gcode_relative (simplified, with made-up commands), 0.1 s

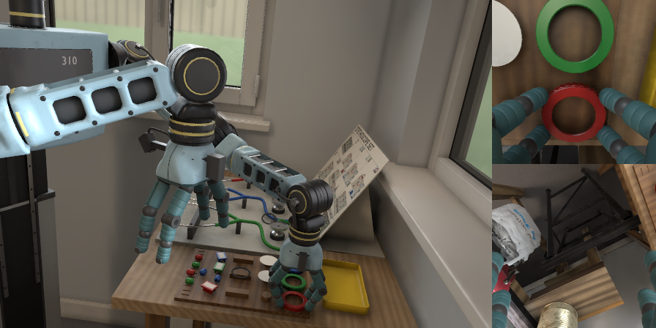R 535 -70 244, 0 0 -100, 0 100 0, 112, tips 19 -66 131, 19 66 131, -19 66 131, -19 -66 131. L 605 203 11, 0 0 -100, 88 47 0, 40, tips 19 28 131, 19 -29 131, -19 -28 131, -19 28 131. Base. Camera 868 -474 522, -49 81 -31, 83 54 9

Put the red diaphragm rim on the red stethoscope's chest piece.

T2 G91 G1 X0.0 Y0.0 Z1.6 A0.0 B0.0 C0.0 S25.6
